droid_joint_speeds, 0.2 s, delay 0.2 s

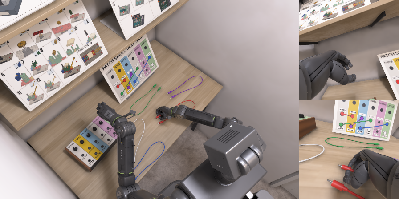R joints 19 33 -42 75 35 -28 47, 547 -186 797, 8 47 -88, 99 -17 0, 1, tips 15 28 89, 16 47 91, 5 37 59, -8 34 53, -18 33 48. L joints 30 12 -27 107 -14 -65 64, 640 110 1127, 63 -26 -74, -76 -43 -49, 22, tips 13 -22 104, 18 -57 105, 3 -57 105, -10 -57 102, -23 -59 92. Torso joints 843. Base. Camera 93 349 2187, 37 -35 -86, -62 -78 6

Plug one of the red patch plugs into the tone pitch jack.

[0.00, 0.00, 0.00, 0.00, 0.00, 0.00, 0.00, 1.00, 0.000, 0.000, 0.000, 0.000, 0.000, 0.000, 0.000, 0.000, -0.011, 0.001, 0.000, -0.013, -0.004, -0.002, -0.014, 0.00, 0.00, 0.00, 0.00, 0.00, 0.00, 0.00, 0.73, 0.000, 0.000, 0.000, 0.000, 0.000, 0.000, 0.000, 0.000, 0.000, 0.000, 0.000, 0.000, 0.000, 0.000, 0.000, 0.000, 0.000, 0.000, 0.00]
